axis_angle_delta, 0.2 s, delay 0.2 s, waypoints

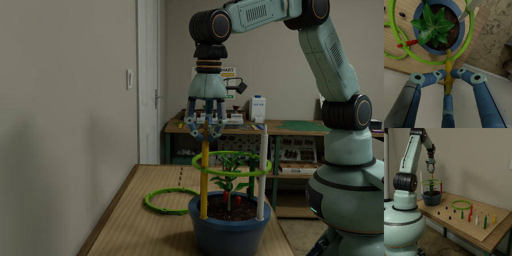R 442 312 1093, 1 -1 -100, 16 99 -1, 10, tips 0 -12 145, 11 7 145, -11 7 145. Base. Camera 458 1079 1257, 2 -98 -19, -100 -3 2

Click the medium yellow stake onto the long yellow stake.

position: 0.0 0.0 -2.2; gripper: 0.5; thumb: 0.0 1.8 -1.1; index: -2.1 -1.3 -1.5; middle: 2.2 -1.4 -1.6
base: 0.0 -0.1 0.0
